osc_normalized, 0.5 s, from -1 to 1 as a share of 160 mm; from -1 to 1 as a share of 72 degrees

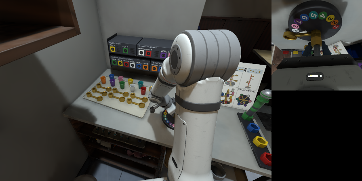R 460 -159 67, 8 -68 -73, 99 11 1, 33. Base. Head -6 39. Camera 9 141 621, 77 -8 -63, -11 -99 0

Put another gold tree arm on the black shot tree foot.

[-0.001, 0.014, 0.012, 0.000, 0.000, 0.000, 0.20, 0.000, 0.000, 0.000, 0.000, 0.000]
